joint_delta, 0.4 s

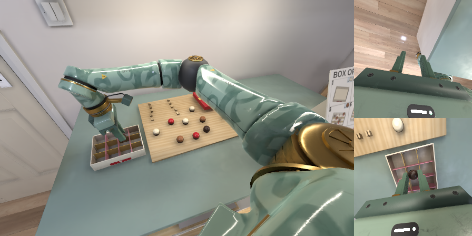R joints 105 27 -90 87 -136 127 -50, 556 -160 871, -8 -18 -98, -91 42 -1, 25. L joints 95 39 -70 97 131 -131 -103, 551 201 899, 0 -1 -100, -45 -89 1, 38. Torso joints 199. Base. Head -46 42. Camera 188 -61 1239, 51 -54 -67, -72 -69 0

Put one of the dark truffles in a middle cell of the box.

R476498498495493477511497 B500500500 E501500
